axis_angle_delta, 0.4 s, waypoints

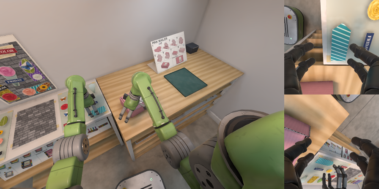R 458 -52 970, 0 35 -94, -77 60 22, 80, tips 19 -48 147, 18 48 147, -18 48 146, -18 -48 147. L 603 152 904, 2 -3 -100, 98 19 1, 72, tips 18 44 147, 18 -44 146, -18 -44 146, -18 44 146. Base. Head -19 50. Camera 108 -25 1550, 61 -21 -77, -32 -95 0

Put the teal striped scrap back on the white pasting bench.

right position: -3.3 -0.7 -0.1; rotation: -0.10 0.98 0.15 0.2; gripper: 8.0; thumb: 0.0 0.1 0.0; index: 0.0 0.0 0.0; middle: 0.0 0.0 0.0; ring: 0.0 0.0 0.0
left position: -9.3 5.4 4.2; rotation: -1.00 0.03 0.00 3.7; index: 0.0 0.0 0.0; middle: 0.0 -0.1 0.0; ring: 0.0 0.0 0.0
base: 0.0 0.0 0.0
head: 0.1 0.0
